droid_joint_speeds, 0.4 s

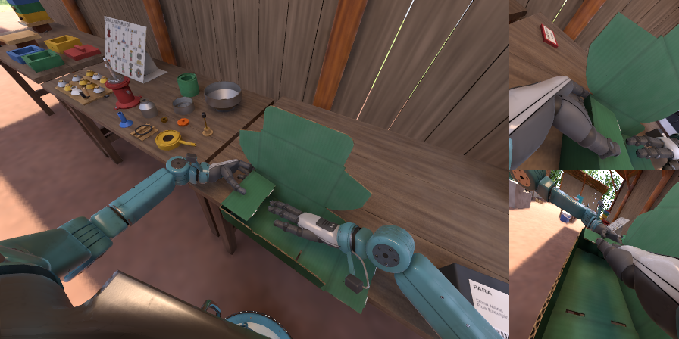R joints 26 32 -47 114 61 -50 -9, 364 -1 816, -15 39 -91, 50 82 27, 29, tips 55 104 75, 27 144 97, 4 153 102. L joints 21 34 -21 81 117 -54 6, 484 153 855, -23 -97 -10, -96 21 21, 67, tips 18 8 123, 15 -104 124, 6 -44 75. Torso joints 282. Base. Head 20 50. Camera 150 26 1333, 61 22 -76, 34 -94 0

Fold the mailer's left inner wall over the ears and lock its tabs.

[0.13, -0.34, -0.10, -0.19, -0.54, -0.01, 0.12, 0.69, 0.000, 0.000, 0.000, 0.000, 0.000, 0.000, 0.000, 0.000, 0.000, 0.00, 0.00, 0.00, 0.00, 0.00, 0.00, 0.00, 0.32, 0.000, 0.000, 0.000, 0.000, 0.000, 0.000, 0.000, 0.000, 0.000, 0.000, 0.000, 0.000, 0.000, 0.00, 0.00]
